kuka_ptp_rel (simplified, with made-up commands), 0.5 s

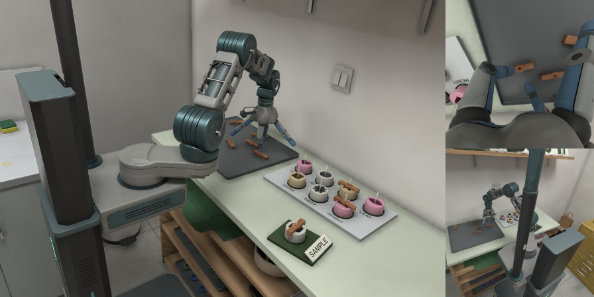R joints 36 -61 39 89 0 52 -13, 595 83 75, 0 0 -100, 79 61 0, 32, tips 0 -25 158, 124 0 138, 0 25 158, -124 0 138. Torso joints 590. Base. Camera -273 -868 713, 51 72 -47, 82 -57 3

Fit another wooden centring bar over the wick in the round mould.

PTP_REL {A1 1.77, A2 -2.14, A3 6.32, A4 -0.87, A5 0.02, A6 -5.39, A7 -0.15}
GRIP(20.0)
SET_thumb({thumb_x 0.0, thumb_y 6.1, thumb_z 0.0})
SET_middle({middle_x 0.0, middle_y -6.3, middle_z 0.0})
